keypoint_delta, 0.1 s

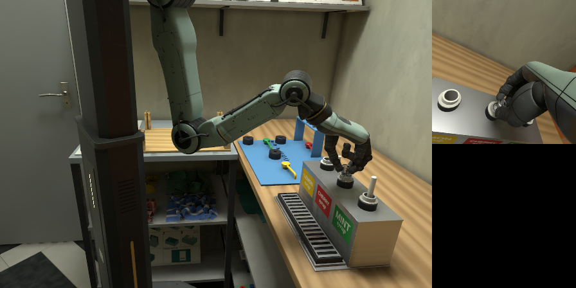R 356 339 720, 17 98 5, 97 -16 -18, 11, tips 19 40 148, 31 72 150, 8 70 149, -13 51 67. Base. Camera 533, 1 37 93, 100 -3 0

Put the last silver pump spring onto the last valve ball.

R509500498497499501476505505t503517494i499489496m500494498r500500500 B500500500
